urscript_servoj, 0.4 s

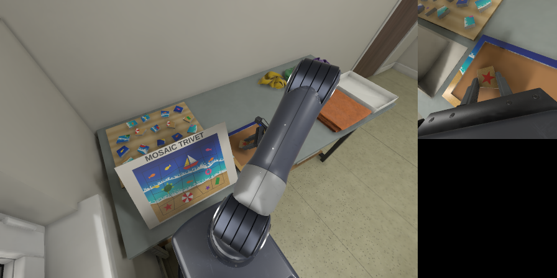R joints 61 62 87 47 55 -142, 379 -302 852, 44 45 -78, 71 -70 0, 39. Torso joints 572. Base. Head -29 53. Camera 5 116 1590, 53 -29 -80, -48 -88 0
servoj([1.0673, 1.0752, 1.5113, 0.8212, 0.9683, -2.4802])
rq_move(165)
set_torso([0.572])
set_base([0.000, 0.000, 0.0000])
set_head([-0.5035, 0.9208])

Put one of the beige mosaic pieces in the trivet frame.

servoj([1.1138, 1.0907, 1.5180, 0.7820, 0.9753, -2.5291])
rq_move(179)
set_base([0.000, 0.000, -0.0003])
